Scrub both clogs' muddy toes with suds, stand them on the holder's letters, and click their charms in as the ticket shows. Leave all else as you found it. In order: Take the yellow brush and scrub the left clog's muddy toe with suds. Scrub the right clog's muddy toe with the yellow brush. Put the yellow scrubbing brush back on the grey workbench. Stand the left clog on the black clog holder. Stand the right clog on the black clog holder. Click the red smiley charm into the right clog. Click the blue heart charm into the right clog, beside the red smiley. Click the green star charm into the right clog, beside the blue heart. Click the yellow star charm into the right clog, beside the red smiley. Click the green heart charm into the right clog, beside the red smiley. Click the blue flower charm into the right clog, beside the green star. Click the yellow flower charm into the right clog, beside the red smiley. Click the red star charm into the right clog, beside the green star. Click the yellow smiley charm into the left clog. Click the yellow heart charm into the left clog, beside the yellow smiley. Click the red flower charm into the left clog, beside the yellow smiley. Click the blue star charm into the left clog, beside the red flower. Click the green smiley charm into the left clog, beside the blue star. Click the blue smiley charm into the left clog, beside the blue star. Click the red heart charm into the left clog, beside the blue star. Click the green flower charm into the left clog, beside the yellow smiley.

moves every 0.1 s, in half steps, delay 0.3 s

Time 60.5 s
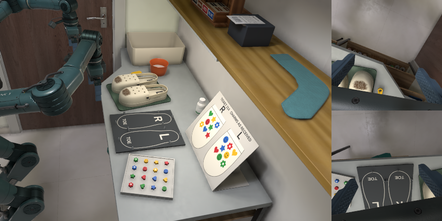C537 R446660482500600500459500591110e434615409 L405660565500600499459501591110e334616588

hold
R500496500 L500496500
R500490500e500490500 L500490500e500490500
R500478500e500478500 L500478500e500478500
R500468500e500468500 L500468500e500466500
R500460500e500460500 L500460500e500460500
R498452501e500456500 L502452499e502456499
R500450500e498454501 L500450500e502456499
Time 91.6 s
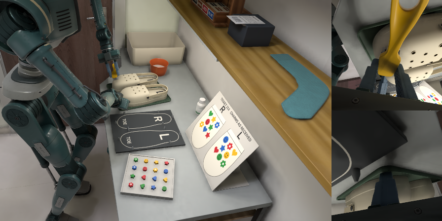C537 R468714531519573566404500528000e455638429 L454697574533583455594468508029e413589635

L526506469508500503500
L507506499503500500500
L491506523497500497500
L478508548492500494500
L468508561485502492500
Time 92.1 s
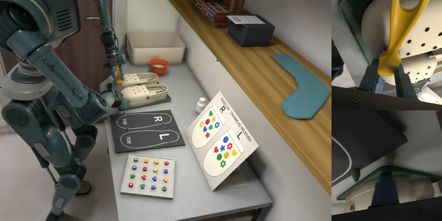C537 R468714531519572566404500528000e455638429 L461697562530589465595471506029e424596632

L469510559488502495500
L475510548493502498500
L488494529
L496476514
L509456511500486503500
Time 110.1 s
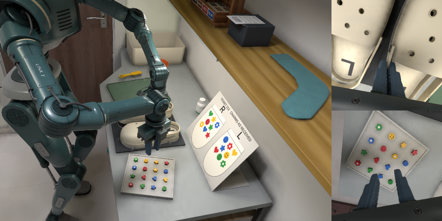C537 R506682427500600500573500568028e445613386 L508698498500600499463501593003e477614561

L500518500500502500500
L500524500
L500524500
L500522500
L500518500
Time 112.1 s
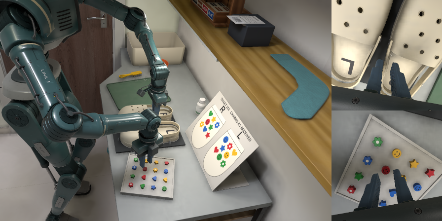C537 R501706432500600500577500564025e444623392 L508694499500600499464501593015e478613562

L477478620500518500500e472466611
L475482624501518502500
L475480624501516502500
L475482624501516502500
L475480624501518502500
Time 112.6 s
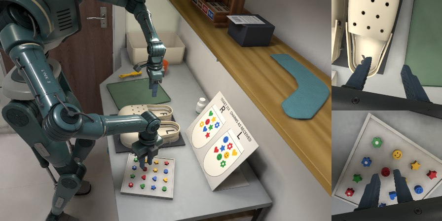C537 R501707432500600500577500564025e444624393 L503682526501600499477501597058e475603588

L477480623501518502500e428464585
L478482622501516502500
L477482615501516502500
L478484603501514502500
L486488576500510500500
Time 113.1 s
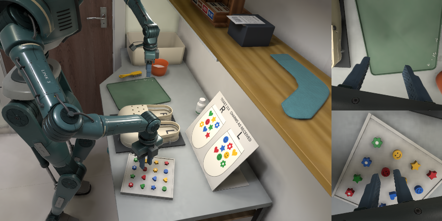C537 R501707432500600500577500564025e444624393 L496677560500600500493500600060e457594615

L492492546500506500500
L497496521
hold
L501500502
hold
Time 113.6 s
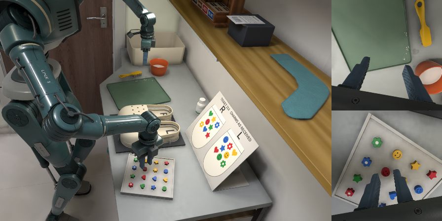C537 R501707432500600500577500564025e444624392 L492674581500600499503501600060e440590627

R500502500500498500500
R499512498500492500500
R497524497498486501500
R497526497498490501500
R500518500 L500500500500502500500
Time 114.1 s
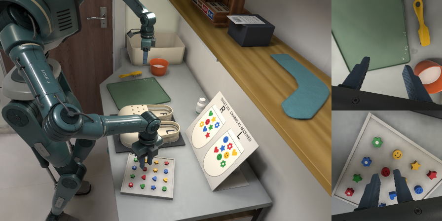C537 R501708432500600500576500565025e444624392 L492673581500600500503500600060e440590628

R500510500
R500504500500500500475
hold
hold
hold
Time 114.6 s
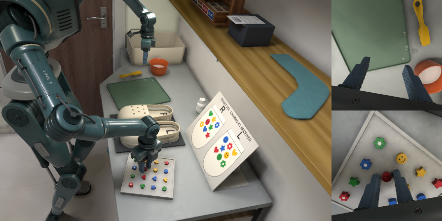C537 R501712432499600499572501570025e445625394 L492673581500600500503500600060e440590628

R500498500
R500486500
R500468500502502499500
R500436500500510500500
R500412506500516500500
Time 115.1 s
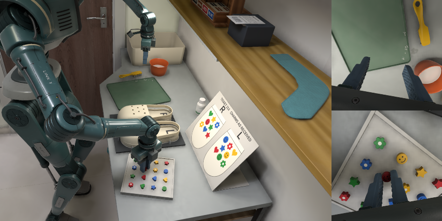C537 R501712432499600499572501570015e445625394 L492673581500600500503500600060e440590628

R494410536500522500500
R488426569500526500500
R484454598500526500500e526518536
R481484616501524502500
R479500623501524502500
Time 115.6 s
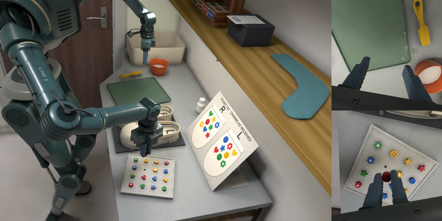C537 R500693437500600500581500559015e445619389 L492673581500600500503500600060e440590628

R481502622500524500500
R481504625500522500500
R479504623500522500500
R481504622500522500500
R480504620500522500500
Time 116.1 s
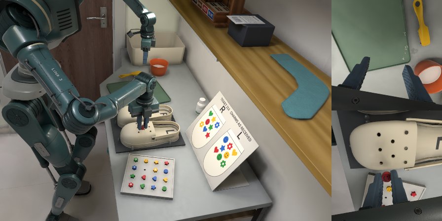C537 R495689469500600500592500539015e453627404 L492673581500600500503500600060e440589628

R482502613502520499500e511524596
R484502598502518499500
R489502570500514500500
R494500542500508500500
R499500520
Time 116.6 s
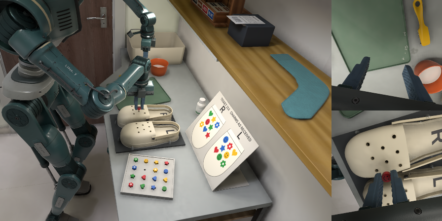C537 R489690501500600500598500520015e459634431 L492674581500600500503500600060e440590628

R500500506
hold
hold
hold
R500512500
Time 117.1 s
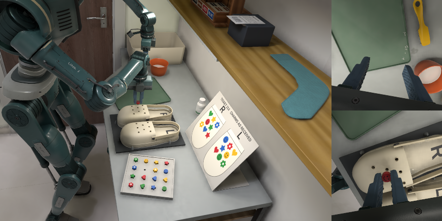C537 R488690510500600500599500514015e460635441 L492673581500600500503500600060e440590628

R500524500
R500526500
R500520500
R500516500
R500514500
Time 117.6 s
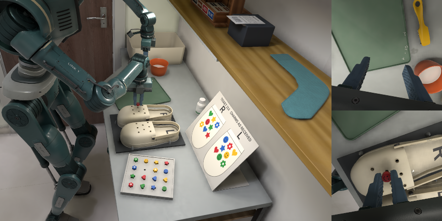C537 R488693510500600499599500515015e459635441 L492673581500600500503500600060e440590628

hold
hold
hold
R500504500500502500510
R500504500500502500506
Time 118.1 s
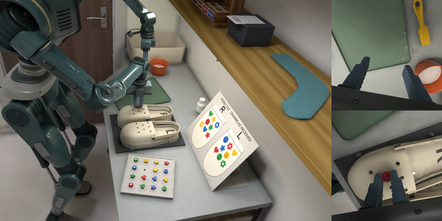C537 R488696509500600500599500515015e459636441 L492673581500600500503500600060e440590628

R500504500500500500500
R500500500
R500490500
R500476500
R500474500
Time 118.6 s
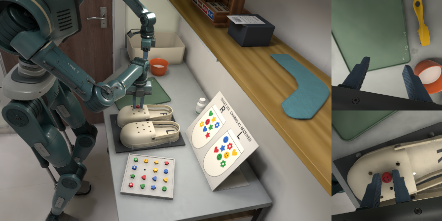C537 R488697509500600500599500514021e458636441 L492674581500600500503500600060e440590628

R500490500
hold
hold
R500502500
R500502500500500500479
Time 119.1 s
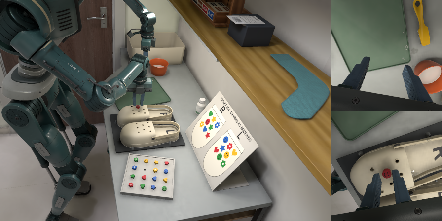C537 R488693509500600500599500514021e459635441 L492673581500600500503500600060e440590628

hold
hold
hold
hold
hold
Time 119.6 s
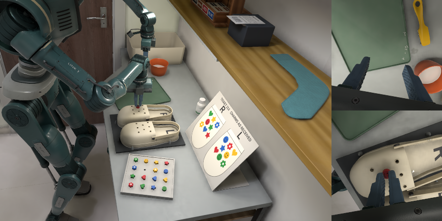C537 R488694509500600500599500514004e459635441 L492673581500600500503500600060e440590628

R500504500
R500510500
R500512500
hold
hold
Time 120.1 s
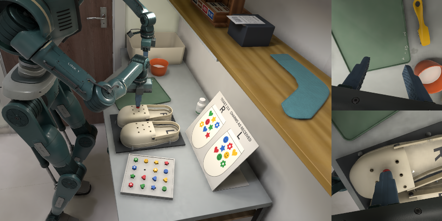C537 R488694509500600500599500514000e459636441 L492673581500600500503500600060e440590628

R499510498 L500502500
R499518498
R499528498
R499540498
R499542498
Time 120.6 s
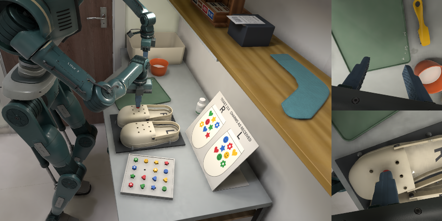C537 R488695510500600500599500514000e459636441 L492674581500600500503500600060e440590628

hold
hold
R499516498e490510501
R500496497500500500524
R502480493500502500500
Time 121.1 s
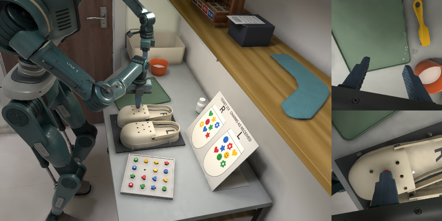C537 R488695510500600500599500514000e459636441 L492673581500600500503500600060e440590627

R504470480500506500500
R513478444500516500500
R522492409500526500500
R529500383500532500500
R531502376500536500500e471498409
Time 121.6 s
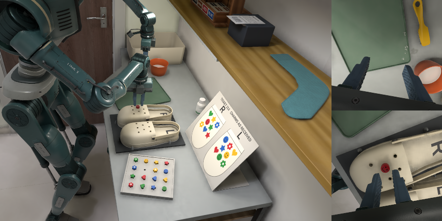C537 R489691506500600499599500511024e459635439 L492674581500600500503500600060e440590628

R531500373500538500500e468494414
R532500375500536500500e468488420
R531500373500536500500
R531502373500536500500
R531502373500536500500
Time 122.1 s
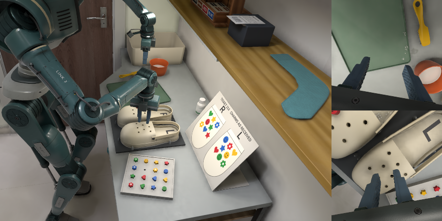C537 R497690474500600500598500478024e454634416 L492674581500600500503500600060e440590628

R532502372500538500500
R531508376500538500500
R530522382500538500500
R523552407500540500500
R514576440498538501500
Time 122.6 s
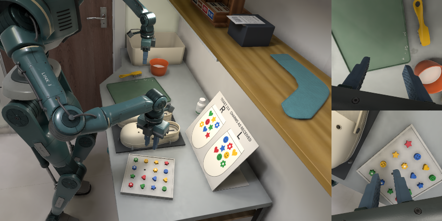C537 R506691439500600500584500446024e445628398 L492674581500600500503500600060e440590628

R508568472498528501500
R503546492499516498500
R500524500
hold
R500500503500500500500
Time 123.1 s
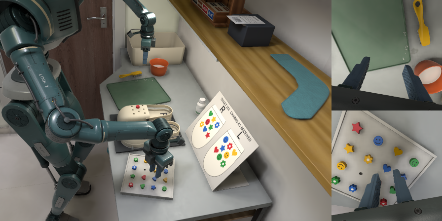C537 R510705420499600500563501422024e443629396 L492674581500600500503500600060e440590628

hold
hold
hold
R502514499
R503526497
